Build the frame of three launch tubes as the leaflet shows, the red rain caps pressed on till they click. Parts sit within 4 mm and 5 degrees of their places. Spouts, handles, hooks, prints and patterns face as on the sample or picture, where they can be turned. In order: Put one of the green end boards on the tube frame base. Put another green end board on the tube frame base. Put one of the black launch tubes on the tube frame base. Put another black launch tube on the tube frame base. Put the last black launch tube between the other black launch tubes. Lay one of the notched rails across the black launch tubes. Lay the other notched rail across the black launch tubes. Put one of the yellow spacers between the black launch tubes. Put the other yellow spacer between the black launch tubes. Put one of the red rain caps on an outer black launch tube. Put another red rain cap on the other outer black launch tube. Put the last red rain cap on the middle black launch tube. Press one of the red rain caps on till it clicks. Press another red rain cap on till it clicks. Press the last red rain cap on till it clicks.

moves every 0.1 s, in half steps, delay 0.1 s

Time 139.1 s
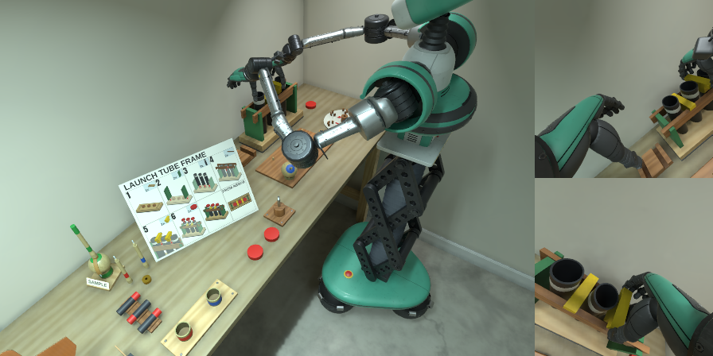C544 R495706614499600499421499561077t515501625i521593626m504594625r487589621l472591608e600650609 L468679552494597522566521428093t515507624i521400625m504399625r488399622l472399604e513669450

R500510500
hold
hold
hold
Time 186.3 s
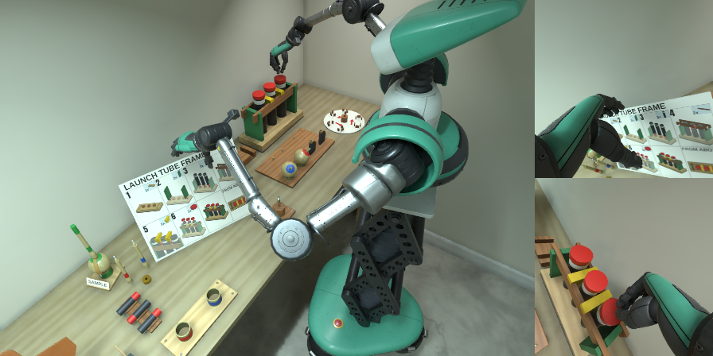C544 R500695622500600500401500512000t515538625i521552626m504552626r487551622l473553610e571612562 L433679458488597520582521447093t515507624i521400625m504399625r488399622l472399604e503669371

Rt500502499i500498499
Rt501507497i499495498m500498499
Rt501513495i499492497m500496498
R500500500
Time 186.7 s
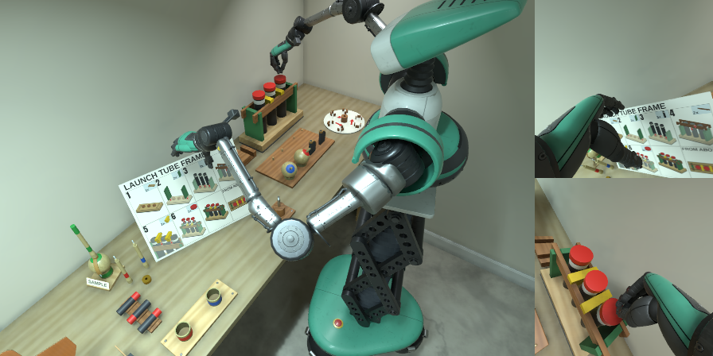C544 R500695622500600500401500512000t515541624i521551626m504550625r487551622l473553609e571612562 L433679458488597520582521447093t515507624i521400625m504399625r488399622l472399604e504669371

R500508500t501503500i500497499m500499500
R502518500t501502500
R502526500
R502528500t500502499i500498499m500500499
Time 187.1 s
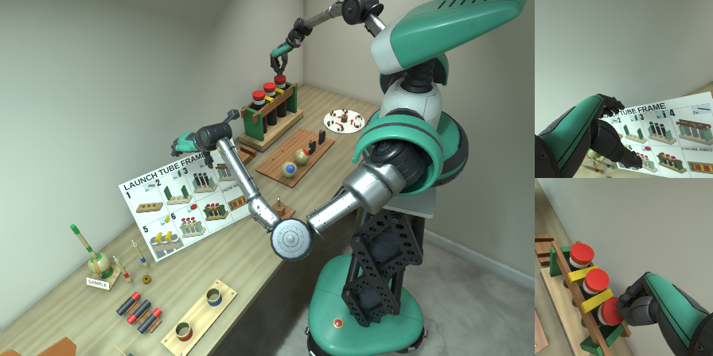C544 R501698622500600500401500512000t515541624i521551626m504549625r487551622l473553609e571613563 L433679458488597520582521447093t515507624i521400625m504399625r488399622l472399604e504669371

R502526500
R504526499t500503499
R508528501500500498500t502513495i499492497m500497499
R510536503t505534481i497480490m501491495
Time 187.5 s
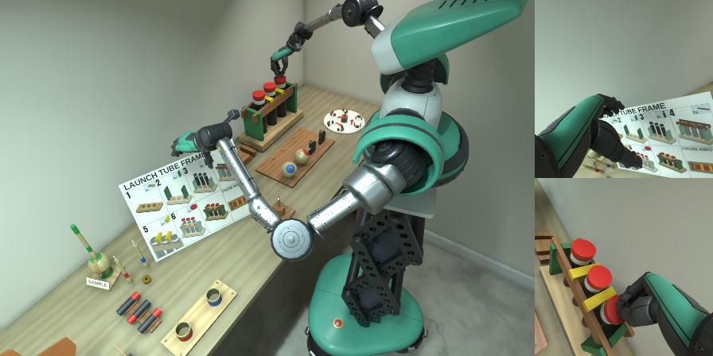C544 R501701622499600500401499512000t515541624i522551626m504550625r487551622l473553609e571615564 L434679458488597521582521447093t515507624i521400625m504399625r488399622l472399604e503669371

R511544505t509549463i496470482m502486492
R513550504t511549460i496470481m502485491
R515554506t512545462
R517558506m502486492
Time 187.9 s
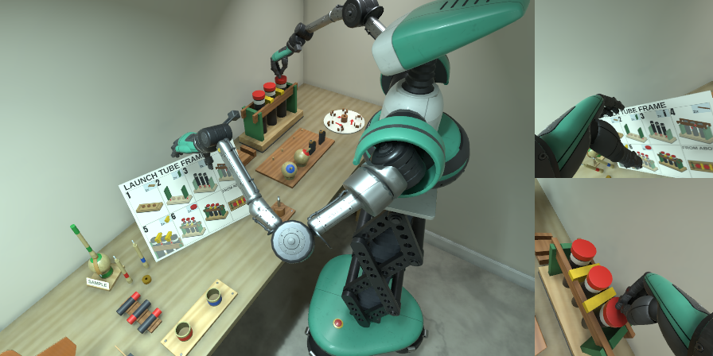C544 R500701622498600501401498512000t513550621i521546624m503548624r487551622l473553609e571616564 L434679457488597521582521447093t515507624i521400625m504399625r488399622l472399604e504669371

Rt508534476i497480488m502490494
Rt508532478i497481489m501490495
Rt508534477
Rt509537472i498479487m501488494
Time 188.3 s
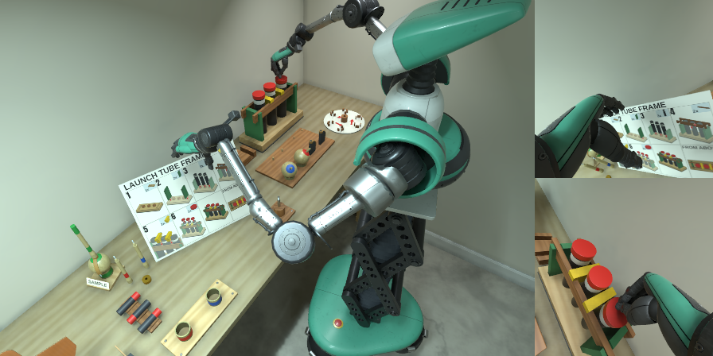C544 R501702622497600501401497512000t514549621i521546623m506549624r487551622l473553609e571616565 L434679457488597521582521447093t515507624i521400625m504399625r488399622l472399604e504669371

Rt508536472i498480488m497489495
R517558506t506530478i499484491m497492496
R515556506t504523484i500488495m497494498
R513548506t503516490i502493498m497497500
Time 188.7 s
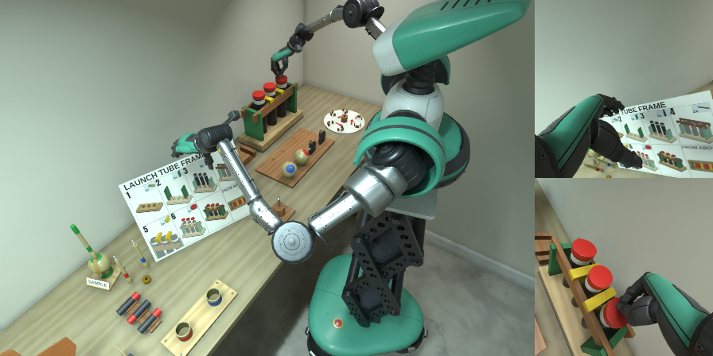C544 R501702621497600501401497512000t511549620i519544623m502549623r487551622l473553609e571616565 L434679456488597521582521447093t515507624i521400625m504399625r488399622l472399604e504669371

R511536507t504508495i504498500m500500502
R505518505t502500498i504503501m500502503
R498498500t499494501i501509503m499505504
R490484489i502508503m499505504
